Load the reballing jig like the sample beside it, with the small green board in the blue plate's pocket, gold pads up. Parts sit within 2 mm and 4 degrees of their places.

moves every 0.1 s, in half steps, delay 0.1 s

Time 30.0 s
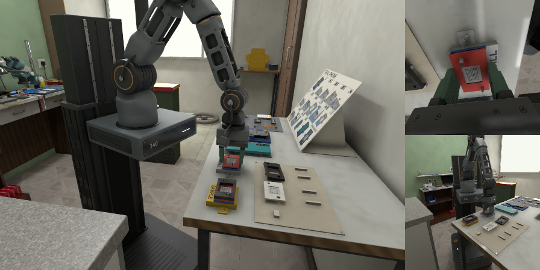C521 R523592425500600500402500518050e486467441

hold
hold
hold
hold
R500488500
R502476499
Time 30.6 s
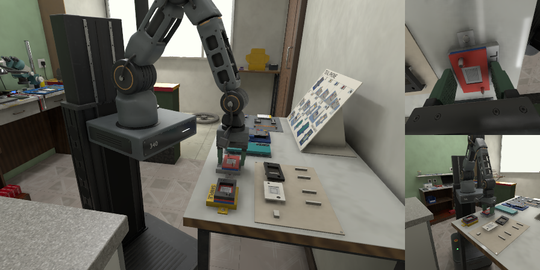C521 R523592425500600500402500518060e486467441

R513462496502498499503
R530454490503496501500
R559460480504494505500
R582476473506490506500
R595494468509490508500
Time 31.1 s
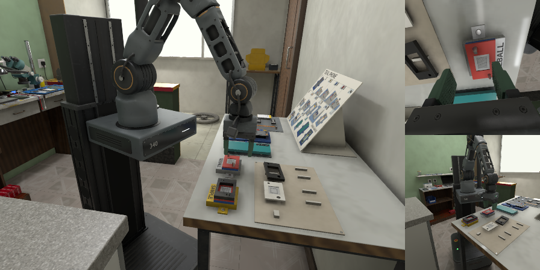C521 R532582422498600502401498515063e486467441

R597504467506490506500
R585516471506490506500
R570524476506492504500
R544528485503496503500
R519524494
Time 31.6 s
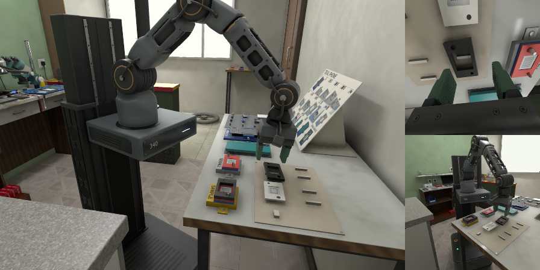C521 R554585415491599508401491506063e500482436

R506514498500498500500
hold
hold
hold
R498506501
R498514501501502502500
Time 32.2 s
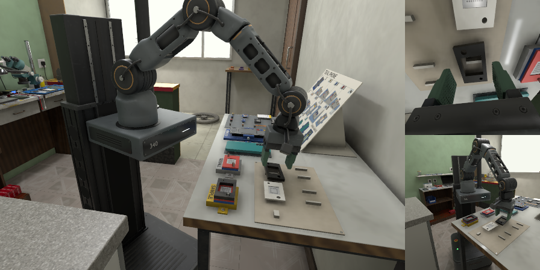C521 R556588415491599508401491505063e501483435

R498524501
R498528501501500504500
R498524501
R499518503
hold
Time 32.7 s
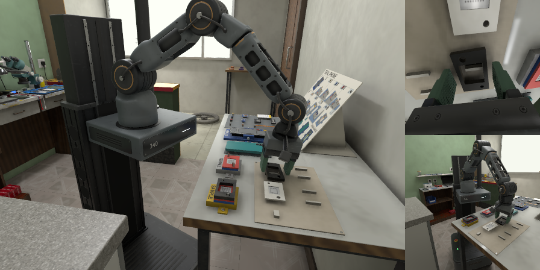C521 R555594415489599509401488506063e503487434

R498504501
hold
R499500498500502500484
hold
R500500500500500500500
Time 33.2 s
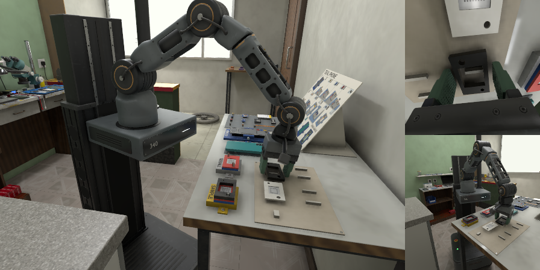C521 R555595415489599509401488506063e503487434

hold
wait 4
R500500500500500500496
hold
hold
R500488500
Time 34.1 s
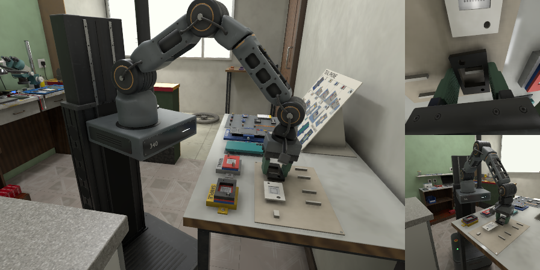C521 R555595415489599509401488506050e503487434

R498474501
R489452504497502497500
R475438508496506495500
R449442517496508493500
R424458524494508494500
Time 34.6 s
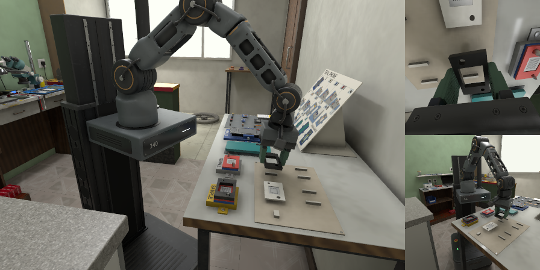C521 R549584417493599507401492510050e495476438

R408478529493508492500
R405494530493510492500
R412508527494510494500
R425516523494506496500
R453520516497504497500
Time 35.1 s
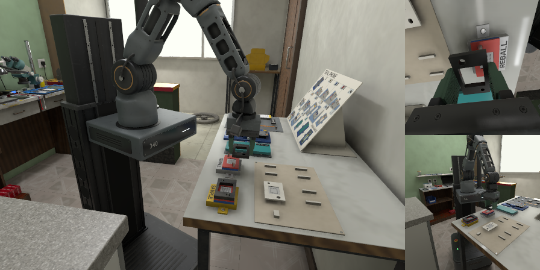C521 R526583424500600500402500517050e481464443

R477520508
R492514503
hold
hold
hold
hold
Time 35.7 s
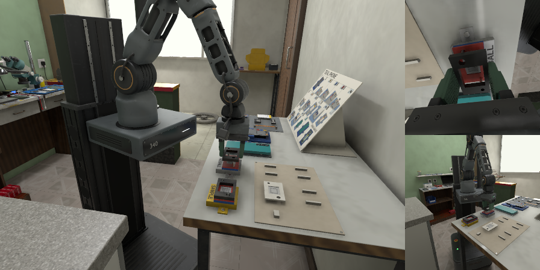C521 R523586425500600500402500518050e482464443

R500502500
R500506500
R500508500
R502508499
R500510500
R500510500
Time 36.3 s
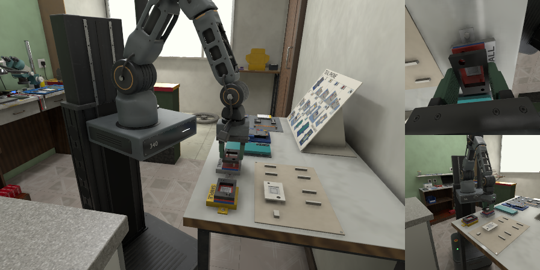C521 R523588425500600500402500518050e483465442

R500508500
R500508500
R500508500
R500510500500500500510
hold
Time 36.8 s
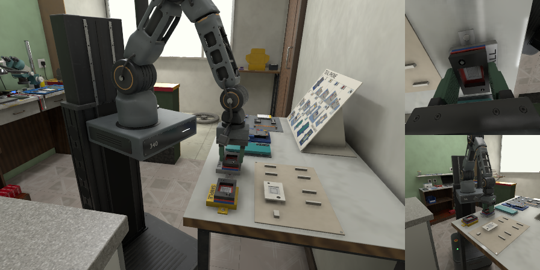C521 R523590425500600500402500518050e485467441

hold
R500500500
hold
hold
hold
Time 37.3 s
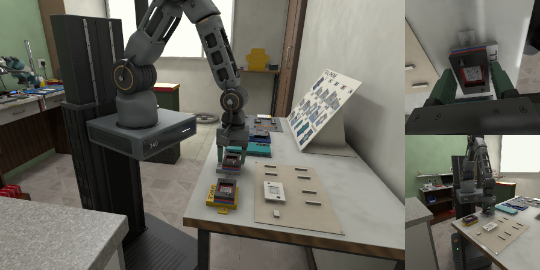C521 R523591425500600500402500518060e485467441

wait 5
R500490500
R500478500
R500460500
R500444500
R500434500
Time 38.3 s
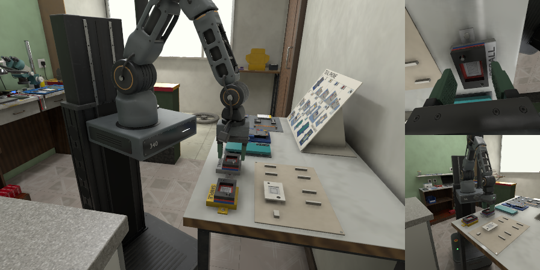C521 R523584425500600500402500518060e480462444

R500436500
R500452500
R500472500
R500488500
hold
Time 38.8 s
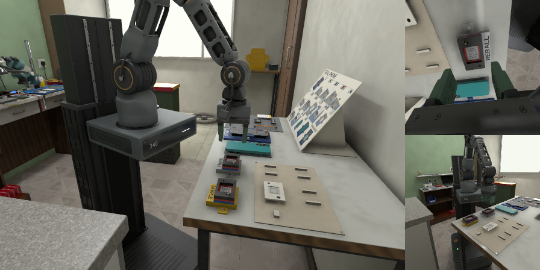C521 R523572425500600500402500518060e472458447

hold
hold
hold
hold
hold
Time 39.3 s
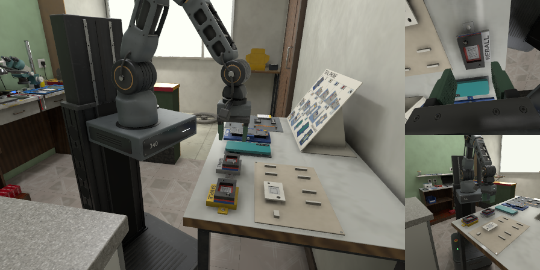C521 R523572425500600500402500518060e472458447

hold
hold
hold
hold
hold
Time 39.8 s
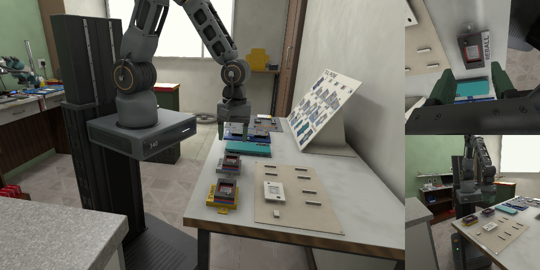C521 R523572425500600500402500518060e472458447

done
